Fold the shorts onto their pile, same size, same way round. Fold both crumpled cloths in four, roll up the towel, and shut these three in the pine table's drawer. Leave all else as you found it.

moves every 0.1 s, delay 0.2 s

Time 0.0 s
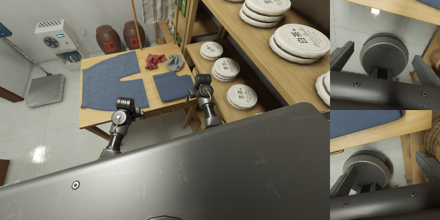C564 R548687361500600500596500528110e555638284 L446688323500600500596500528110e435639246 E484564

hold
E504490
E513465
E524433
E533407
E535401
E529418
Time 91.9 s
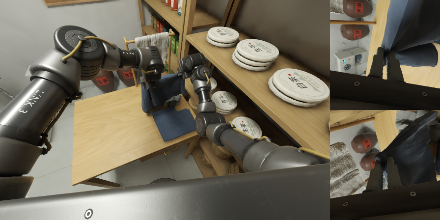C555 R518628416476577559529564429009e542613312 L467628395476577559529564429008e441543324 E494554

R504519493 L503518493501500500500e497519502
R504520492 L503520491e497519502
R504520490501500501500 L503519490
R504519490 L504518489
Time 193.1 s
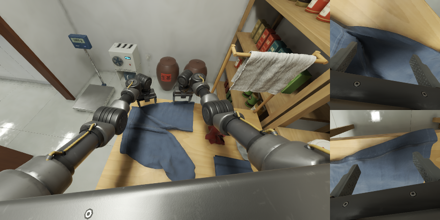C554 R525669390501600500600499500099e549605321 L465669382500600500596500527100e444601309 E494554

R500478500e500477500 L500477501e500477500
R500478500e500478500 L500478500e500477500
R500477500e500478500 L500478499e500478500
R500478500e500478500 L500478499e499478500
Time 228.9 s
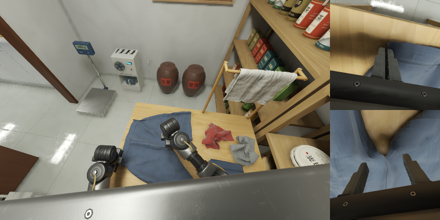C555 R502683316500600501507501400065e552644258 L429695290501600500518500598003e436643212 E494554

R516502456499490500500e523502465
R517502452500491500495e527500463
R519503449500491499500
R519503447500491500494
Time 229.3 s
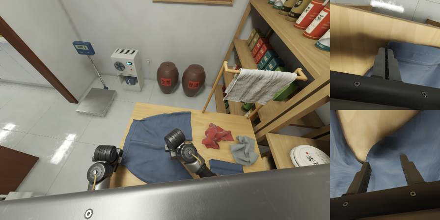C555 R507684301499600500519501402055e560645246 L429695290501600500518500598003e436643212 E494554

R520503445499490500500
R520503444499490500497
R519503447499492500500
R516503453500493500500
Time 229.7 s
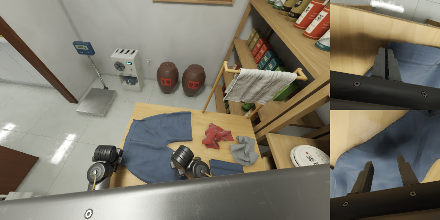C554 R514685281499600501531501405044e574643232 L429695290501600500518500598003e436643213 E494554

R513502464500495500500
R509502476500496500500
R504501487
hold
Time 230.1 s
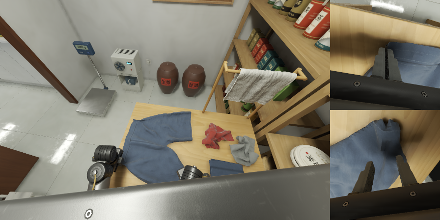C554 R521685263500600501540501408041e589639226 L429695290501600500518500598003e436643213 E494554

hold
hold
hold
hold
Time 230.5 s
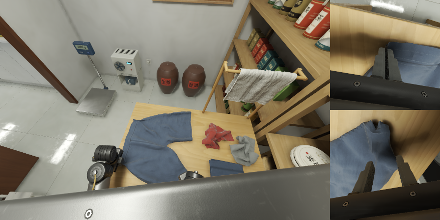C554 R522686260500600501542501409041e592638225 L429695290501600500518500598003e436643213 E494554

hold
R500500501
hold
R500500501
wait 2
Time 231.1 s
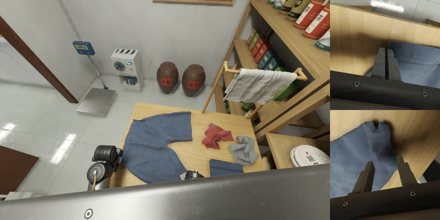C554 R522686260500600501542501409041e591638225 L429695290501600500518500598003e436643213 E494554

R499503500
R499507500
R498513500
R498517499
R497519499
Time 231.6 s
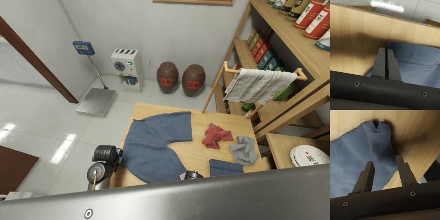C554 R521688260500600501542501409041e591638225 L429695290501600500518500598003e436643213 E494554

R498518499
R498514499
R499510499
R499506500
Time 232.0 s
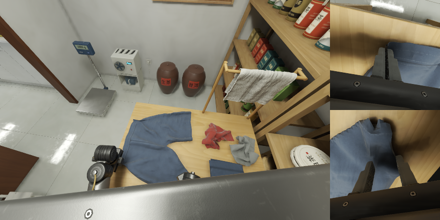C555 R521694260500600501542501409041e591638227 L429695290501600500518500598003e436643213 E494554

R500503500500500500497
R500500500500500500509
hold
hold
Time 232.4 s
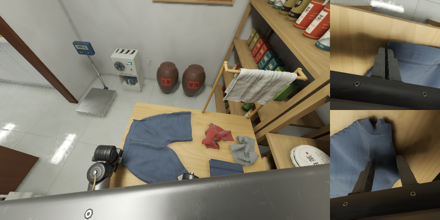C555 R520696260500600501542501409038e591638228 L429695290501600500518500598003e436643213 E494554

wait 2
R500501500
R500502500
R500503500
R500503500
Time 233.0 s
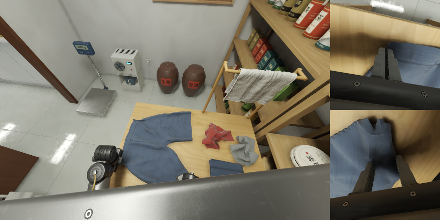C554 R520696260500600501542501409040e591638228 L429695290501600500518500598003e436643213 E494554

R500503500
R500502500
R500502500
R500503500
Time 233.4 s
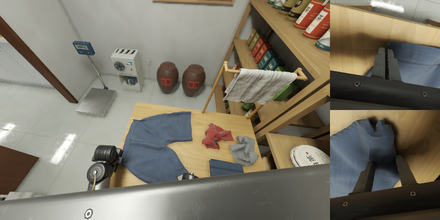C555 R520698260500600501542501409040e592638228 L429695290501600500518500598003e436643213 E494554

R500503500
R500503500
R500503500
hold
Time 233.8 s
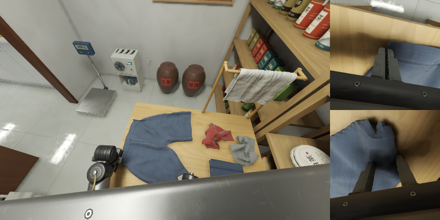C554 R520698260500600501542501409040e592638228 L429695290501600500518500598003e436643213 E494554

R500502500
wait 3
R500502500500500500495
hold
hold
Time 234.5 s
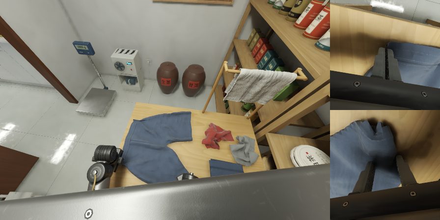C554 R520699260500600501542501409040e591638228 L429695290501600500518500598003e436643213 E494554

hold
R500502500500500500494
hold
hold
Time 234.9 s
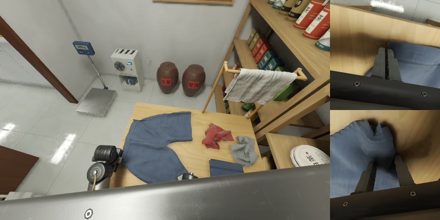C554 R520699260500600500542500409030e591638228 L429695290501600500518500598003e436643213 E494554

hold
R500502500500500500494
hold
hold
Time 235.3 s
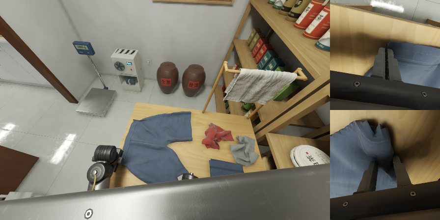C554 R520699259500600500542500409024e591638228 L429695290501600500518500598003e436643213 E494554

hold
R500502501500501500494
hold
hold
R500501501501500500500
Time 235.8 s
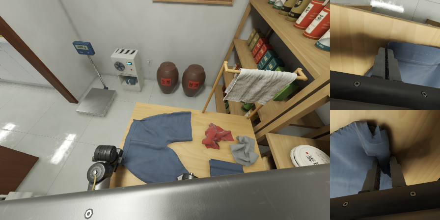C554 R520699259500600500542500409019e591638227 L429695290501600500518500598003e436643213 E494554

R500502501501500500494
hold
hold
hold
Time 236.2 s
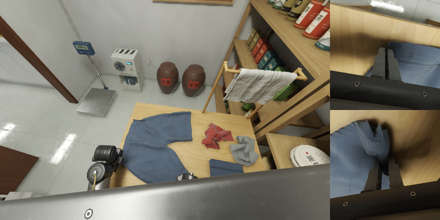C554 R520699260500600501542501409013e592638229 L429695290501600500518500598003e436643213 E494554

R501502500500500500493
R501502500500500500493
hold
hold
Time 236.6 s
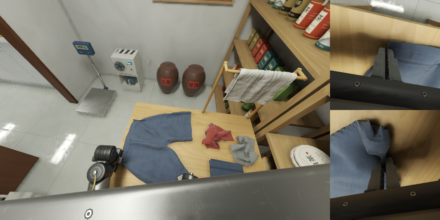C554 R520699260499600501542501409006e592638228 L429695290501600500518500598003e436643213 E494554

hold
R501502500500500499490
hold
R501503499
hold
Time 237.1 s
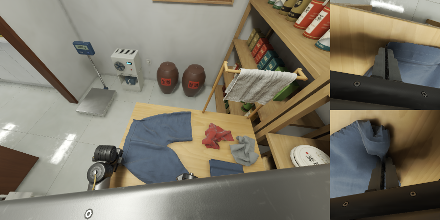C554 R520699260500600501542501409004e592638229 L429695290501600500518500598003e436643213 E494554

hold
hold
hold
R501498500 L499498500
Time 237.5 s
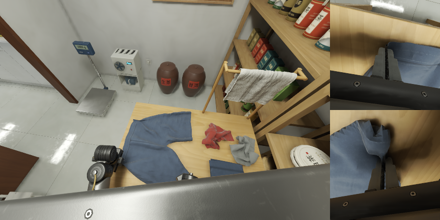C555 R520699260500600501542501409004e592638229 L429695290501600500518500598003e436643213 E494554

R501493500499501500500 L499495500
R502486501 L500491501
R502479502499502500500 L500487502
R502472506500502500500 L500484504
R502469508500503500500 L499482506
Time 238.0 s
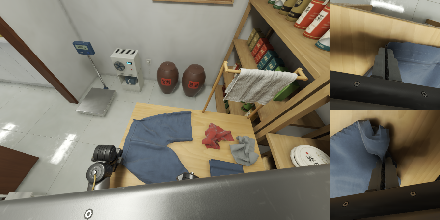C555 R520697260499600500541500409004e591638226 L429693290501600500518500598003e437643213 E494554

R502469511502504501500 L500482509501500500500
R502470514504506502500 L500482511502499500500
R502472518507506503500 L501482514503499500500
R503473523508507504500 L501482517504500500500
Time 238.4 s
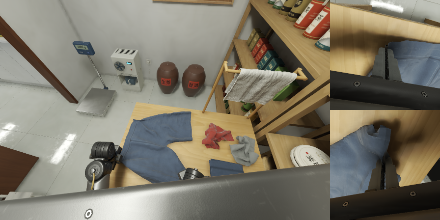C554 R521686262499600500537501407004e589638224 L429687292501600501518499598003e438644215 E494554

R503474527509507505500 L502482521505500500500
R503474530509508506500 L503484523505500500500
R503476532510507505500 L503484525505500499500
R504478533509507505500 L503486525505500499500
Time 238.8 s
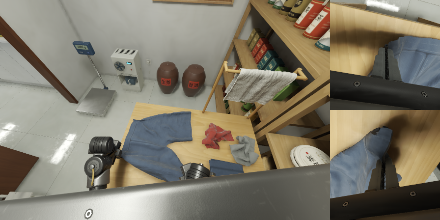C554 R522675270494599510529511405004e591638228 L429680298501600505518495598003e439644220 E494554

R504480534509507505500 L503488525505500499500
R504481534509507505500 L503490525504500500500
R504483532507506504500 L503492523
R505484532505506503500 L503494523
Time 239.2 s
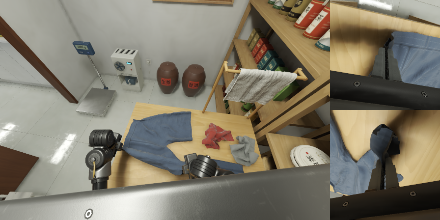C555 R523666284488596524518526405004e593638234 L430674308502599512517488598003e439645230 E494554

R505485532503506502500 L503495522501500500500
R506485533504506502500 L502495523
R506486534504505502500 L502495523
R506487534504505502500 L503495523
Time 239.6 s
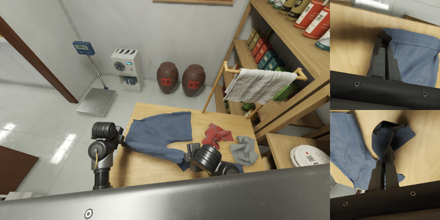C555 R525660296486594531509532406004e590640239 L432672317502599514517486598003e438644238 E494554

R506489535503505502500 L503496523
R506490535503505502500 L503496523
R506492532503505501500e492502520 L502498521
R505493527503504501500e495500518 L502499518
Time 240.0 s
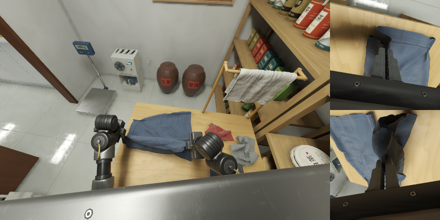C554 R527656308485592535503536407004e586641243 L433671325502599514517486597003e437644245 E494554

R505495520502504501500 L501499513
R503497514 L501499509
hold
R501499502
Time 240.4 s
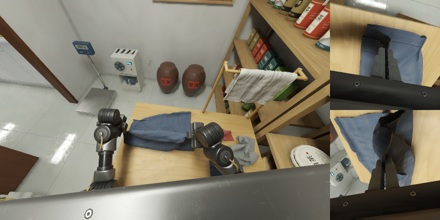C555 R528653318485591538498539408004e583642249 L434670332502599514517486597003e436642251 E494554

hold
hold
hold
hold
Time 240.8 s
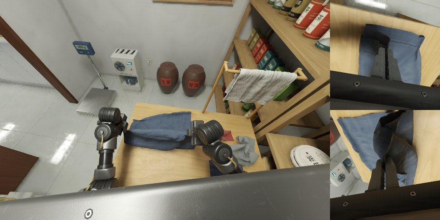C555 R529653320485591539497539408004e582642250 L434670333502599514517486597003e436642252 E494554

hold
R501501503 L500500502
R501503507499501499500 L500501504
R502506512498501498500 L501502508499500500500
R502509517497500498500 L502504511
R503512522495500497500 L503506514498500500500
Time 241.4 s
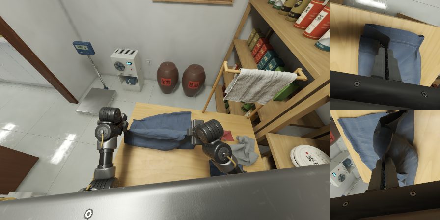C554 R529653322485591539497539408004e581642251 L434670334502599514517486597003e436642253 E494554

R503514526494501497500 L503507516498500501500
R502516527494501497500 L503508517
R502517527495501497500 L503509517499500500500
R503518525495500497500 L504509516498500500500
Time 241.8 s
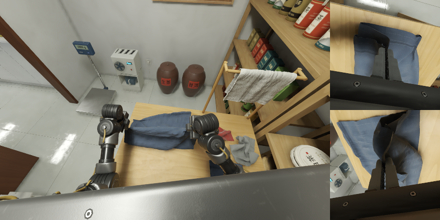C554 R530657329488594533498533406004e575643256 L435672338502599511517489598003e435641258 E494554

R504518525495500496500 L504509515
R504519523494500497500 L503510514498500501500
R504519523494501497500 L502511514
R503520521494501498500 L502512513498500500500
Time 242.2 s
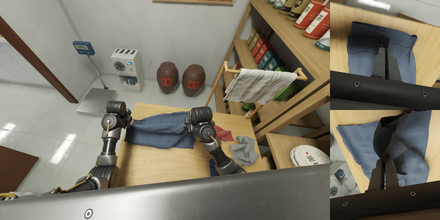C555 R530664339492596526499526403004e567643263 L436676345501600508518491598003e435638264 E494554

R504521520494500497500 L502513513498500500500
R504523520494500498500 L503514511498500500500
R505524519494500498500 L502514511498500500500
R503524518494500498500 L502516510498500500500
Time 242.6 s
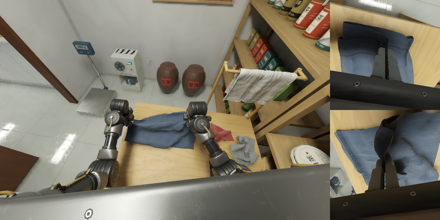C555 R532673348496598517499517401004e560641271 L437681350501600505518495598003e434636271 E494554

R503525517494500498500 L502516511498500501500
R503526517494501498500 L502518510
R504527516494501498500 L501518509499500501500
R504525513495500498500 L501518507498500500500
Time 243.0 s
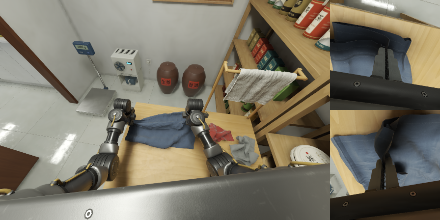C555 R533682354498600510500510400004e555639276 L438686354501600503518497598003e433634275 E494554

R504521510496500499500 L501514506
R502515508497500499500 L501510504499500500500
R502510505 L500507502
R501505503 L500504501
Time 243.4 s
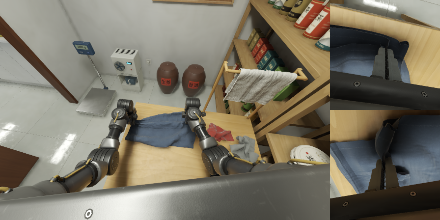C555 R534692360499600502499502400004e549635284 L439694357500600500518500598003e433631280 E494554

hold
hold
hold
hold
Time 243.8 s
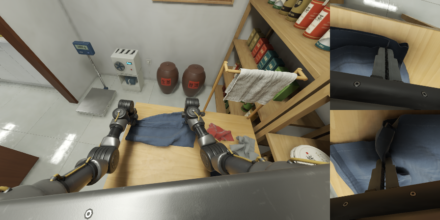C554 R534694361500600501499501400004e549634285 L439695358500600500518500598003e433630281 E494554

hold
R500500501 L499500501
R499500502 L498500502
R496500504 L496499504
R494500506 L494499505
R493499507 L494499506
R493499507 L494499506
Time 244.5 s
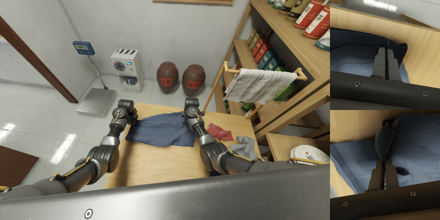C554 R534694362500600501499501400004e548634286 L438695358500600500518500598003e433630281 E494554

R494500506 L494499505
R494500506 L494499505
R495500505 L495499504
R496499504 L496499503
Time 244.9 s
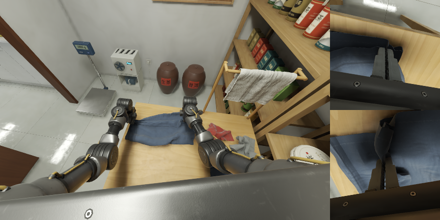C555 R531694365500600501499501400004e546632289 L436695361500600500517500598003e432628284 E494554

hold
hold
hold
R500501500499500500510 L500500500500500500510
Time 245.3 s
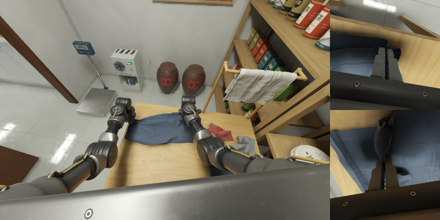C555 R530694366500600501499501400004e545631291 L435694362500600500518500598003e431628285 E494554

R500501500499500500515 L500501501500500500517
R500501501
R499500501500500500528 L501500502500500500523
R500495503 L502494503
R501487504500499500513 L503487505500500500513
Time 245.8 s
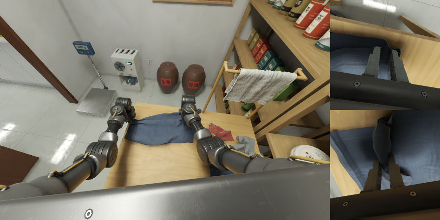C555 R530694366500600500499500400019e545631291 L434695362500600500517500598020e431627285 E494554

R503478504500498500500 L504477505500502500500
R503474503500495500505 L505473504500505500504
R504475501500490500500 L506474502500510500500
R505480498500485500505 L506481499500515500505
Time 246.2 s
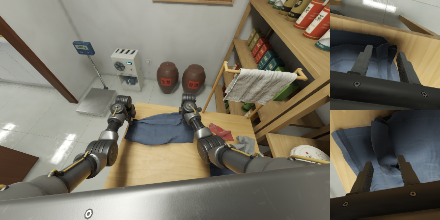C555 R530690367500600500500500400046e546630292 L435691363500600500518500598047e432627286 E494554

R505485496500483500500 L506486497500518500500
R506487495500482500504 L506488496500518500505
R507488493499482500500 L507489495499518501500
R509488492499481500505 L507489494499518501505
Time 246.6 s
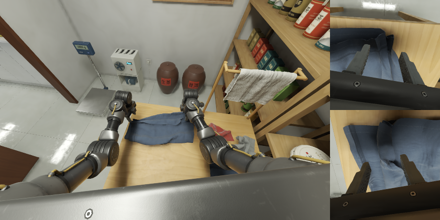C555 R531682367500600501517501401056e549631292 L438682364500600501535499594056e433627286 E494554

R509489490499482500500 L508490492500518500500
R510490488500482500505 L508491491500518499505
R510492485500482500500 L509493489500518500500
R511493484500482500505 L508494487500519500505
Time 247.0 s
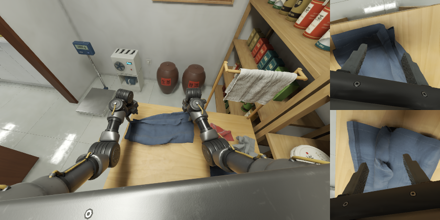C555 R535678364500600500540500408065e551633289 L440678361500600500556500583066e434628284 E494554

R512494481499482500500 L509496485500519500500
R513495480499482500503 L508496484500518500503
R512497480499484500500 L509497484499516500500
R510498482500486500500 L507498485499513500500e511504491
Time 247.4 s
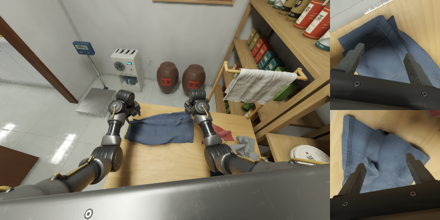C555 R539674357500600500563500422078e554636282 L444676356500600500576500565079e438631279 E494554

R507499486500490500500 L505499488500510500500
R505500490500493500500 L503500491500507500500
R503500495 L502500495
hold
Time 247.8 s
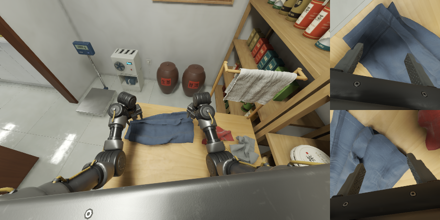C554 R543674352500600500574500433078e555638278 L446675351500600500585500552079e441632277 E494554

hold
hold
R498500500500498500503 L501500500500501500503
R496500501500495500504 L502500501500503500504
R492500501500491500500 L505499502500507500500
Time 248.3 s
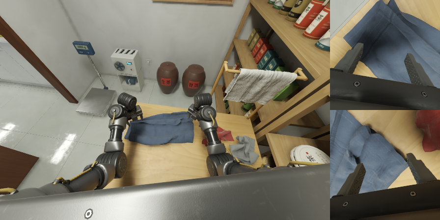C555 R543674350500600500576500435078e555639276 L447675350500600500587500549079e441632276 E494554

R489500502500488500503 L506499502500509500507
R486500502500485500500 L509499503500512500500
R484500503500482500503 L510500503500514500503
R483500502500481500500 L511499504500515500500
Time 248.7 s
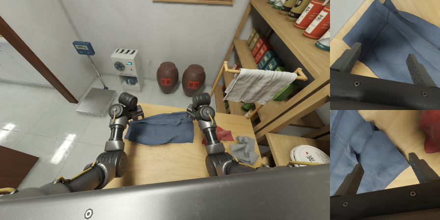C555 R541674351500600500582500443085e554639277 L448675351500600500590500543086e442632277 E494554

R482500503500480500503 L511499504500515500500
R483500503500480500500 L511499504500515500500
R483500503500480500503 L511499503500515500506
R482500502500480500500 L511499503500515500500
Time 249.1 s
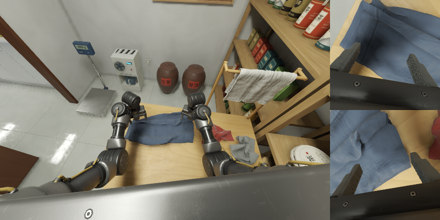C555 R535674352500600499594500465091e551638278 L452675352500600500597500526089e443631278 E494554

R482500502500481500503 L511499504500515500500
R482500503500480500500 L511499504500515500500
R483500503500481500500 L510499504500515500504
R485500503500482500500 L509499503500514500500
